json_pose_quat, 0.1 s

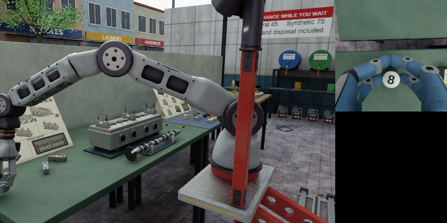R 902 469 48, 0 24 -97, 100 0 0, 0, tips 18 -7 142, 18 5 141, -18 21 146, -18 -21 146. Base. Camera 63 796 441, 52 -83 -20, -85 -53 2
{"arm": {"position": [0.902, 0.469, 0.048], "rotation": [0.086, -0.703, -0.700, -0.086], "gripper": 0.000, "thumb": [0.018, -0.007, 0.142], "index": [0.018, 0.005, 0.141], "middle": [-0.018, 0.021, 0.146], "ring": [-0.018, -0.021, 0.146]}, "base": [0.000, 0.000, 0.000]}

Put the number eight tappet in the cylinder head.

{"arm": {"position": [0.902, 0.469, 0.103], "gripper": 0.018, "thumb": [0.018, -0.017, 0.147], "index": [0.018, 0.017, 0.147], "middle": [-0.018, 0.016, 0.147], "ring": [-0.018, -0.016, 0.147]}}
